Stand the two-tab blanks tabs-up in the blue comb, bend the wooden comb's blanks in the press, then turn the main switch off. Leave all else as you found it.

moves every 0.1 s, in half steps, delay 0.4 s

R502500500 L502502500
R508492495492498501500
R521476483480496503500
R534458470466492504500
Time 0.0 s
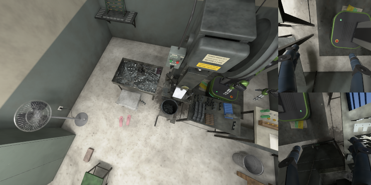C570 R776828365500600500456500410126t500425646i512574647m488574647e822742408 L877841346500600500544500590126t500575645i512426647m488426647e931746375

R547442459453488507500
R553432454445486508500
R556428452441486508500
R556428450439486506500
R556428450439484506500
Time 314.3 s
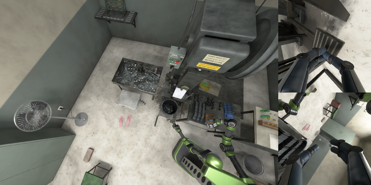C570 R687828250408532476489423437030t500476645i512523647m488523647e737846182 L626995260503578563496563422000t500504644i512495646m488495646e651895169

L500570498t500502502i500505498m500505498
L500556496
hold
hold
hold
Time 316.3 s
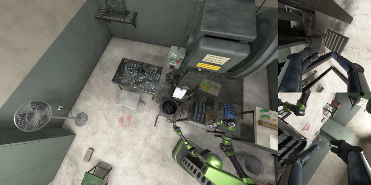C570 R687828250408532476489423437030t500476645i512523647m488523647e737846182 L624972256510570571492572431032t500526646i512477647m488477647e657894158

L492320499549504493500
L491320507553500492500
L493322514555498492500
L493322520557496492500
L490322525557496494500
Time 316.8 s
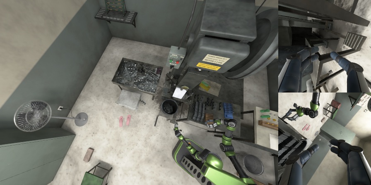C570 R687828250408532476489423437030t500476645i512523647m488523647e737846182 L622937253518549585490587452030t500524646i512477647m488477647e667891148

L486324531552496500500
L481326539548496507500
L477328544543496517500
L470332552538496525500
L464336560534496533500
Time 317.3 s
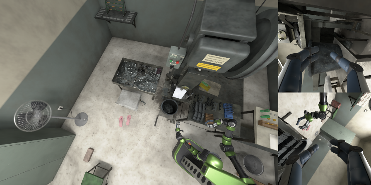C570 R687828250408532476489423437030t500476645i512523647m488523647e737846182 L620902258518515597495599486030t500524646i512477647m488477647e673890147

L459340565529496540500
L455346571522496550500
L450350575516494555500
L448354578512492559500
L446358580510490561500
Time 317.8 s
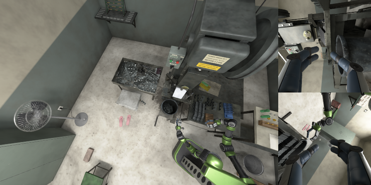C570 R687828250408532476489423437030t500476645i512523647m488523647e737846182 L614868268515491598480597512030t500524646i512477647m488477647e665893154

L444362580509490563500
L444362580509490563500
L444362578509492563500
L446362578509492563500
L446362578507490563500
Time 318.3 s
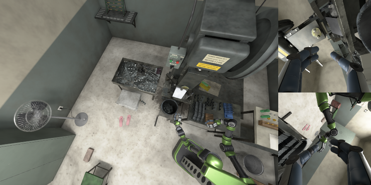C570 R687828250408532476489423437030t500476645i512523647m488523647e737846182 L604839284516487598444581520030t500524646i512477647m488477647e644894177

L446362578508490561500
L446362580510490561500
L444362578510490561500
L444362578509490563500
L446364578509490563500
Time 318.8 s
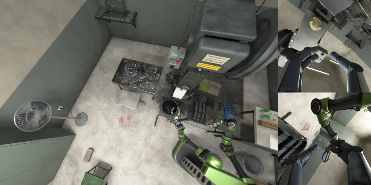C570 R687828250408532476489423437030t500476645i512523647m488523647e737846182 L593812301516489598414548520030t500524646i512477647m488477647e626884203

L446364580509490563500
L446364580509490563500
L444364578507490563500
L444364578507490563500
L444366576510492561500
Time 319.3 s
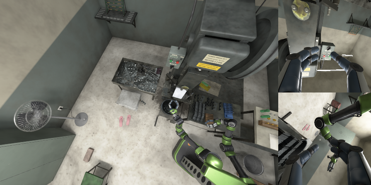C570 R687828250408532476489423437030t500476645i512523647m488523647e738846182 L581785318515489598401506516030t500524646i512477647m488477647e614867223

L446370574510492559500
L451388563508492551500
L460410549507492541500
L474444528
L487470513503496512500
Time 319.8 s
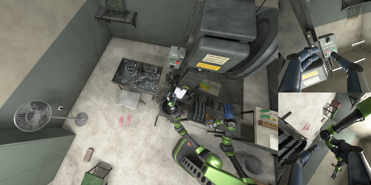C570 R687828250408532476489423437030t500476645i512523647m488523647e738847182 L571758334514491599408463510030t500524646i512477647m488477647e606844237

hold
L500494498502500502500
L500498498
hold
hold
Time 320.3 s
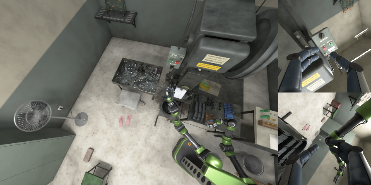C570 R687828250408532476489423437030t500476645i512523647m488523647e738847182 L564744343513491599418443505030t500524646i512477647m488477647e601827242

hold
hold
hold
hold
hold
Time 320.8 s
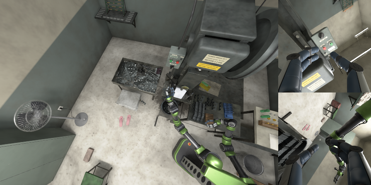C570 R687828250408532476489423437030t500476645i512523647m488523647e738847182 L564744343513490599418443505030t500524646i512477647m488477647e601827242

hold
hold
hold
hold
B500502499
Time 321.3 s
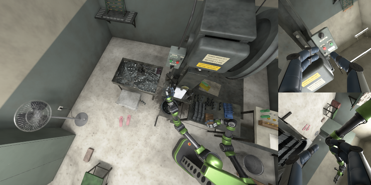C570 R687828250408532476489423437030t500476645i512523647m488523647e738847182 L564744343513490599418443505030t500524646i512477647m488477647e601827242

B499511494
B498523487
B498535480
B498544475
B498550471
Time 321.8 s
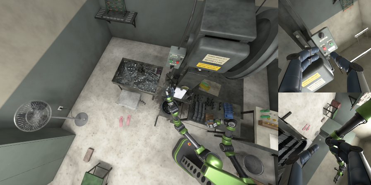C570 R687828250408532476489423437030t500476645i512523647m488523647e737847182 L565743343513490599418443505030t500524646i512477647m488477647e601827243

B498552470
B498550471
B498546473
B498538477
B498527484
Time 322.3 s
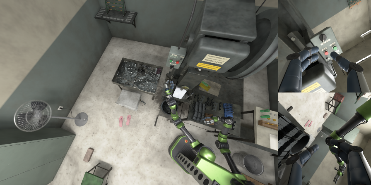C570 R681828263407532484484423439030t500476645i512523647m488523647e727846189 L567744366522490597419443512030t500524646i512477647m488477647e595827260

B499515491
hold
hold
hold
hold
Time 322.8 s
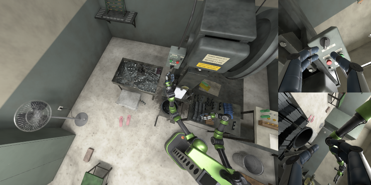C570 R676829274406532492479423440030t500476645i512523647m488523647e715847197 L571744387529490595420443519030t500524646i512477647m488477647e591827280

hold
L500498498
hold
hold
hold
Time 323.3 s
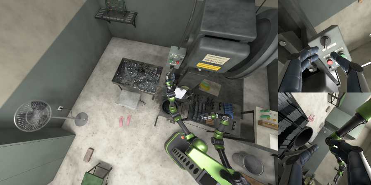C570 R677828274406532492479423440030t500476645i512523647m488523647e715847198 L572744387530490595420443519030t500524646i512477647m488477647e591827281

L502498524t500494500i500505500m500505500
L506498551
L513498575t500494500i500505500m500505500
L514496581t500494500i500505500m500505500
L517494575t500494500i500505500m500505500
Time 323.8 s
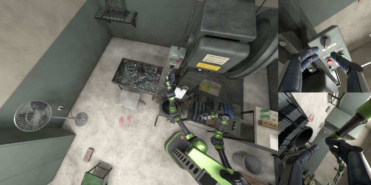C570 R677828274406532492479423440030t500476645i512523647m488523647e714847198 L572744387530490595420443519030t500524646i512477647m488477647e591827282

L516492561t500494500i500505500m500505500
R500498496 L511494539i500506500m500505500
Lt500498499i500502499m500501499
Lt500493497i500504498m500504498
L502498500t500492496i500504498m500504498
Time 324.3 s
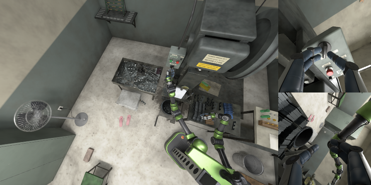C570 R677828274406532492479423440030t500476645i512523647m488523647e714847198 L574744402530490595420443520013t500514646i512485647m488485647e594818285

Lt500491496i500506498m500506498
Lt500490496m500506498
Li500507498m500507498
L502498498500500496500t500489496
L502498498495500484500t500488495i500508497m500508497
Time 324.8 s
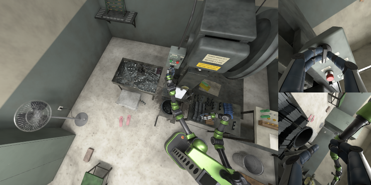C570 R677828274406532492479423440030t500476645i512523647m488523647e714847198 L575743405530490595420443519008t500512645i512487646m488487646e595813286

L502498498490500471500t500487495i500509497
L502498498487500461500
L502498498485498455500t500486494m500510497
L502496498483498453500t500485493i500508497m500511496
L502496498483498453500t500484492m500513495
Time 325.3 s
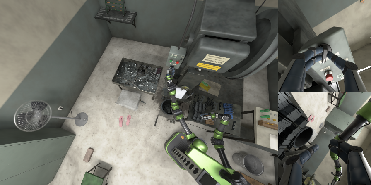C570 R677828274406532492479423440030t500476645i512523647m488523647e715847198 L575743406529490595418447520007t500512645i512488646m488487646e596813287

L502496498481500453500
L502496498483500453500
L500496498481500453500t500484493i500510496
L500496498483500453500
L500496498481500453500
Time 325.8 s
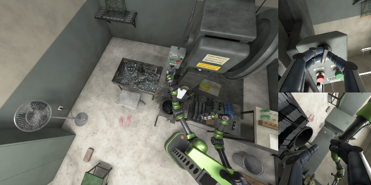C570 R677828274406532492479423440030t500476645i512523647m488523647e715847198 L576743406526492596406475524007t500512645i512489646m488487646e597811287

L500496498484498451500
L500496498483498453500
L500496498483498453500
L500496498481500453500
L500496498481500453500
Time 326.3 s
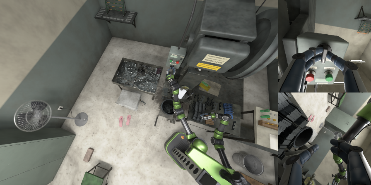C570 R677828274406532492479423440030t500476645i512523647m488523647e715847198 L576743406525495597404509525007t500511645i512488646m488487646e598805288

L500496498481500453500
L500496498483500455500
L500496498488500467500
Li500513495m500513495
L498496498497498492500
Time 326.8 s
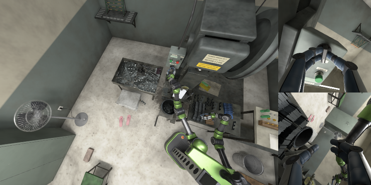C570 R677828274406532492479423440030t500476645i512523647m488523647e715847198 L576743406523499597412542522007t500511645i512488646m488487646e598797288

hold
hold
hold
L500498496500500500500
hold
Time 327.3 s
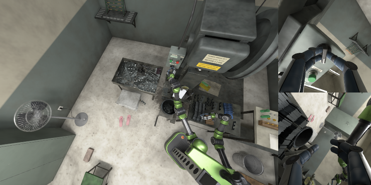C570 R677828274406532492479423440030t500476645i512523647m488523647e714847198 L576743405523501597421558518007t500511645i512488646m488487646e597790287

hold
hold
Lt500486494i500511496m500511496
Lt500494498i500505499m500505499
Lt500501500i500499500m500499500
